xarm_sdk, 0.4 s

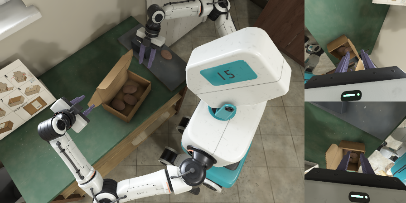R 477 -129 172, 0 38 -93, -100 0 0, 40. L 556 212 251, 24 -61 -76, 90 -14 40, 45. Base. Camera 150 358 1052, 20 -34 -92, -86 -51 1
right.set_servo_cartesian([477.1, -129.4, 172.4, 179.8, 22.2, -89.8])
right.set_gripper_position(267)
left.set_servo_cartesian([556.1, 212.2, 251.1, 152.0, 31.1, 65.6])
left.set_gripper_position(297)
base.move(0.0, 0.0, 0.0)

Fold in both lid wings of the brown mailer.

right.set_servo_cartesian([532.3, -153.2, 246.4, 179.9, 21.1, -89.7])
right.set_gripper_position(301)
left.set_servo_cartesian([564.3, 226.4, 246.6, 176.4, 15.4, 87.4])
